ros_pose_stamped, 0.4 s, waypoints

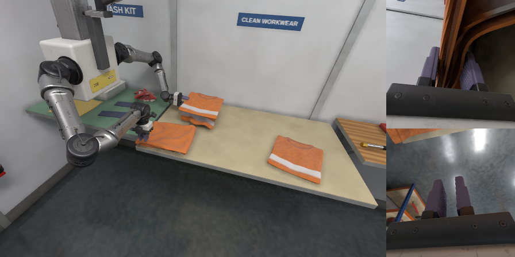R 364 -119 924, 0 0 -100, 100 -1 0, 18. L 450 409 915, 100 0 -6, -6 0 -100, 34. Base. Camera 805 -837 1555, -19 80 -57, 96 26 5
right_pose: {position: {x: 0.3641, y: -0.1190, z: 0.9236}, orientation: {x: 0.711, y: 0.703, z: 0.000, w: 0.001}}
right_gripper: {position: 0.0176}
left_pose: {position: {x: 0.4495, y: 0.4086, z: 0.9153}, orientation: {x: -0.514, y: 0.513, z: -0.485, w: 0.487}}
left_gripper: {position: 0.0342}
base: {forward: 0.0000, left: 0.0000, turn_left: 0.000}

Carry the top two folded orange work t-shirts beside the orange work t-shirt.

right_pose: {position: {x: 0.3642, y: -0.1185, z: 0.9237}, orientation: {x: 0.711, y: 0.703, z: 0.000, w: 0.001}}
left_pose: {position: {x: 0.4019, y: 0.4085, z: 0.8884}, orientation: {x: -0.518, y: 0.519, z: -0.479, w: 0.483}}
left_gripper: {position: 0.0000}
base: {forward: 0.0000, left: -0.0002, turn_left: 0.000}
